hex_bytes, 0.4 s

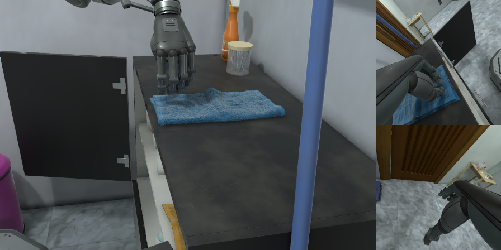R -255 292 -122, 0 100 0, 88 0 -47, 114, tips 18 -13 147, 25 124 148, 5 125 149, -15 125 145, -33 123 122. L -45 309 796, -1 100 1, -22 -2 98, 7, tips 18 -43 148, 25 -68 149, 5 -68 149, -15 -69 145, -33 -71 130. Camera 1162, 2 46 89, 100 -4 0

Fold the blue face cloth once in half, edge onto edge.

8008008008008008000008008008008008008008008008008008008008008008008238A290B86E7F47E6D688008278008007E68008007E78008007DA8008007DA800
